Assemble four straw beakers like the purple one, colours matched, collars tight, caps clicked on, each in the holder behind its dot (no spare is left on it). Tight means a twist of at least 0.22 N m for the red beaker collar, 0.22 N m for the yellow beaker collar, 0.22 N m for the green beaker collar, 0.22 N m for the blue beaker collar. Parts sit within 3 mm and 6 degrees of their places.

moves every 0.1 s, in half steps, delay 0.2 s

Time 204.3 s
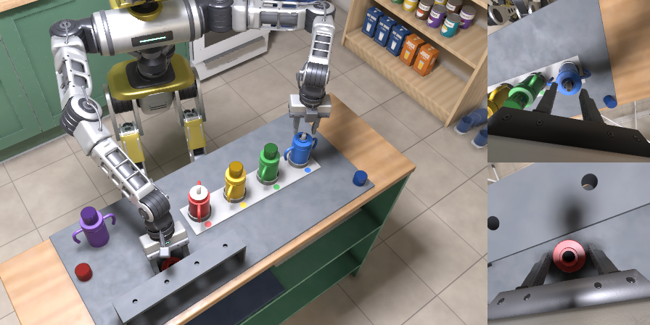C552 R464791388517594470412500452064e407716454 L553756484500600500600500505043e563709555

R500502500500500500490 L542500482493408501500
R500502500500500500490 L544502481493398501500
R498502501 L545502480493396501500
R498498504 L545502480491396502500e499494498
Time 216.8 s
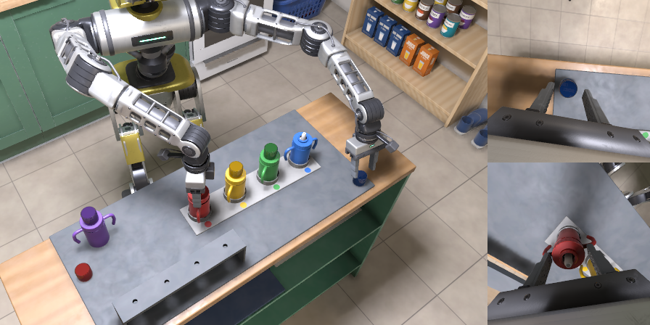C552 R478767433500600500499500600068e416689461 L599780466512597479412500453055e560717541

R500494500500398500500
R499500498500390500500
R502500499500388500475
R500502500500388500500
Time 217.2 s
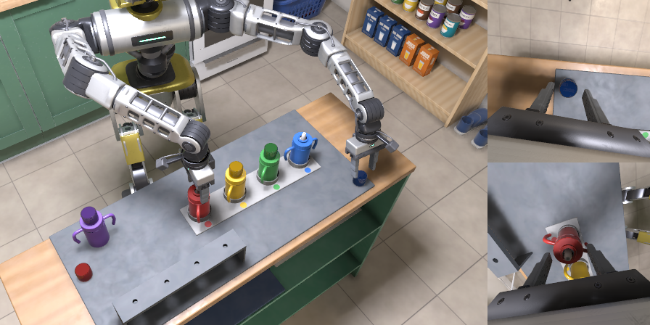C552 R478764433500600500442500582068e414690460 L599780466512597479412500453055e560717541

R500500500499386498500
R500500500499386498500
R500500500500388500500
R500502500500388500500
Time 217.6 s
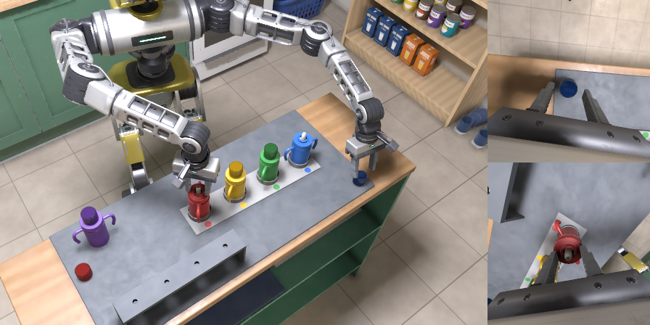C552 R478764433500600500402500520043e412694458 L599780466512597479412500453055e560717541

R500500500499388498500
R500500500499388498500e498506497
R500500500500388500500
R500500500500386500500
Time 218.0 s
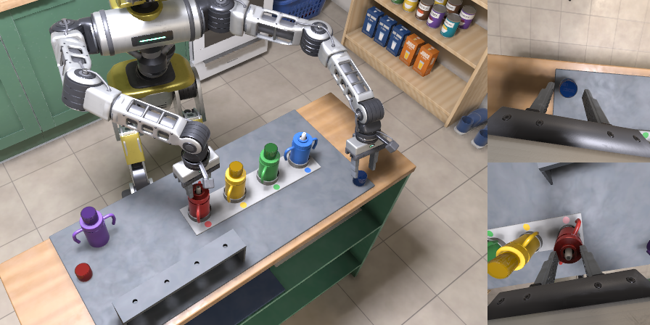C552 R478763433501600500428500431043e411697457 L599780466512597479412500453055e560717541

R500500500500386500500
R500500500499388498500
R500502500499388498500
R500500500500388500500
